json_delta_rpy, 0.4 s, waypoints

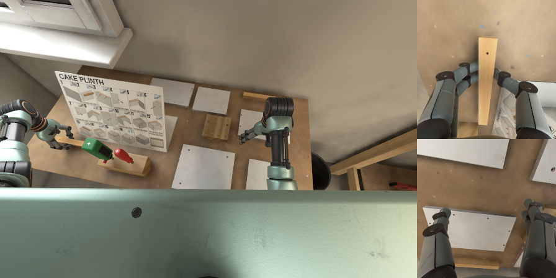R 429 -213 63, 0 0 -100, 0 100 0, 126, tips 0 -75 146, 12 74 147, -12 74 147. L 433 640 25, 0 0 -100, 99 -16 0, 17, tips 0 17 144, 12 -17 146, -12 -17 146. Base. Camera 115 3 744, 42 0 -91, 1 -100 0

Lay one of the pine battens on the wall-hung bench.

{"right": {"position": {"x": -0.7, "y": -0.7, "z": -0.2}, "rotation": {"roll": 0.1, "pitch": -0.1, "yaw": 0.0}}, "left": {"position": {"x": -1.1, "y": 0.5, "z": 34.9}, "rotation": {"roll": -0.6, "pitch": -0.2, "yaw": 0.1}, "grip": 0.02, "thumb": {"thumb_x": 0.0, "thumb_y": -32.8, "thumb_z": -19.6}, "index": {"index_x": 0.0, "index_y": 28.1, "index_z": -14.0}, "middle": {"middle_x": 0.0, "middle_y": 28.1, "middle_z": -13.2}}}
